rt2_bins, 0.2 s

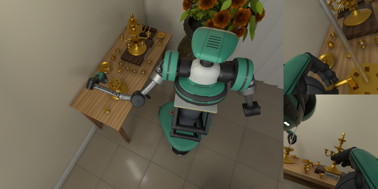R 249 -59 881, -20 78 -59, 24 62 74, 96, tips 15 -12 123, 21 106 124, 4 106 125, -13 107 122, -28 104 102. L 17 691 885, 15 -9 -98, -97 -23 -12, 5, tips 14 -35 124, 24 -55 125, 6 -56 125, -10 -43 56, -22 -42 51. Base. Camera -587 169 2022, 42 17 -89, 20 -97 -9

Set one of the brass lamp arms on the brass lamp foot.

0 128 128 128 128 128 128 0 128 128 128 128 128 128 128 128 128 128 128 128 128 128 128 126 128 125 132 126 132 255 128 128 128 128 128 128 128 128 128 128 128 128 128 128 128 128 128 128
